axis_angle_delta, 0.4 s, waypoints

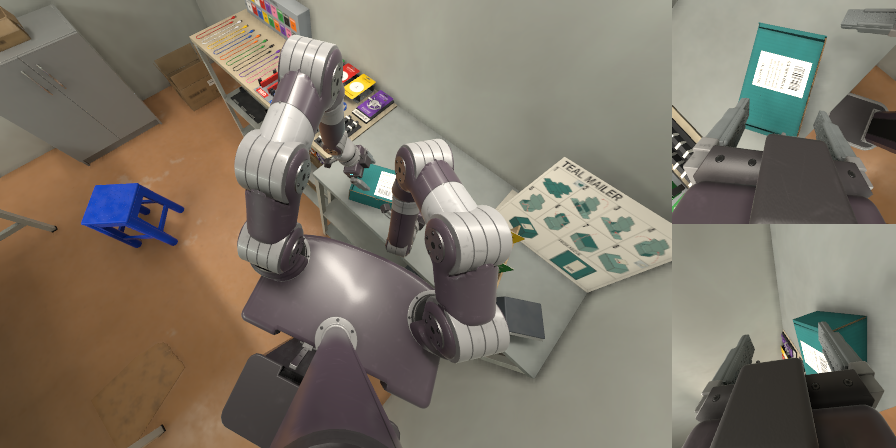R 434 -102 164, 92 -13 -37, -37 6 -93, 94. L 463 97 177, 27 -47 -84, -96 -18 -21, 94. Base. Camera -6 23 869, 33 14 -93, 39 -92 0

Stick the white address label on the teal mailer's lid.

right position: 0.4 -2.7 1.1; rotation: -0.51 -0.62 -0.60 0.2
left position: -0.4 3.8 1.5; rotation: 0.79 0.61 0.02 0.5
base: 0.0 0.0 0.0
